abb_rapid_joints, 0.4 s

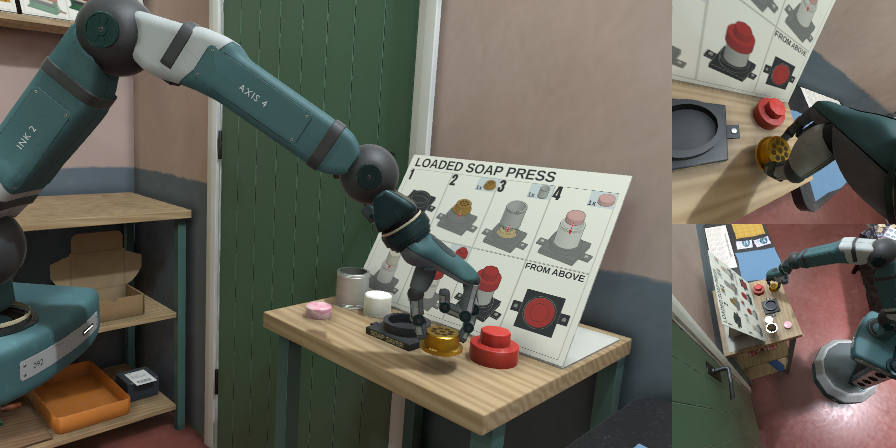R joints -2 28 94 21 0, 687 33 52, 0 0 -100, 100 3 0, 24, tips 16 19 124, 15 72 125, 6 44 64. Torso joints 471. Camera 583 -729 324, -6 98 -17, 100 7 5
MoveAbsJ [-1.7,28.3,93.6,21.4,-0.3], vmax, fine, tool0;
g_MoveTo 23.7;
Set_thumb [15.6,19.4,124.4];
Set_index [14.5,72.4,125.5];
Set_middle [6.4,43.7,64.0];
Set_torso [471.4];

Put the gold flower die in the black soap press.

MoveAbsJ [-8.4,24.4,97.1,21.6,-0.3], vmax, fine, tool0;
g_MoveTo 9.0;
Set_thumb [16.2,39.4,120.4];
Set_index [17.3,51.8,120.4];
Set_middle [6.4,44.7,63.0];
